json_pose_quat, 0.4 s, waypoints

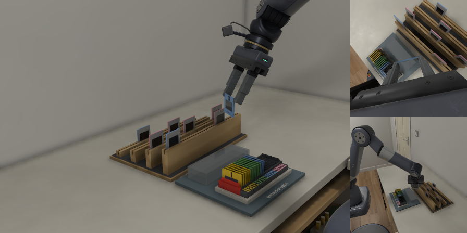R 548 -50 177, 15 45 -88, 95 -32 0, 49. Base. Camera -107 641 458, 75 -58 -33, -62 -78 -3
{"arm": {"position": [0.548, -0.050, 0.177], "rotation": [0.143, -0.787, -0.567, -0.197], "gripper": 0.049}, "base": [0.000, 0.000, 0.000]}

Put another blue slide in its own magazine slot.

{"arm": {"position": [0.439, -0.022, 0.133], "rotation": [0.184, -0.642, -0.727, -0.159], "gripper": 0.044}}
